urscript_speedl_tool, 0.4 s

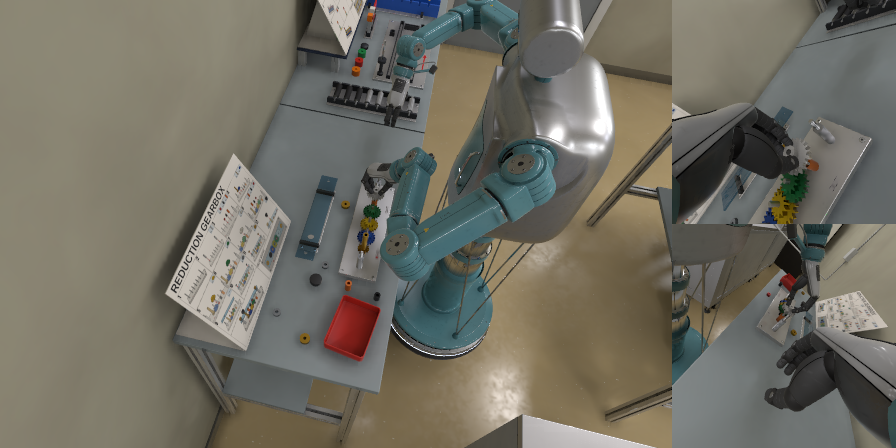R 244 1041 1137, 0 100 0, -40 0 -92, 34, tips 15 22 124, 21 72 126, 4 71 125. L 178 1078 865, -1 100 -1, 85 0 -53, 12, tips 15 -35 124, 21 -64 125, 4 -59 125. Base. Camera 1180, 4 82 56, 100 -5 0

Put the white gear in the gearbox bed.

speedl(in_tool([0.000, 0.000, 0.000, 0.00, 0.00, 0.00]), a=5) # right
rq_move(164) # right
set_thumb([0.000, 0.000, 0.000]) # right
set_index([0.000, 0.000, 0.000]) # right
set_middle([0.000, 0.000, 0.000]) # right
speedl(in_tool([-0.003, 0.002, 0.004, 0.00, 0.06, -0.04]), a=5) # left
rq_move(255) # left
set_thumb([0.000, 0.000, 0.000]) # left
set_index([0.000, 0.000, 0.000]) # left
set_middle([0.000, 0.000, 0.000]) # left
set_base([0.000, 0.000, 0.000])
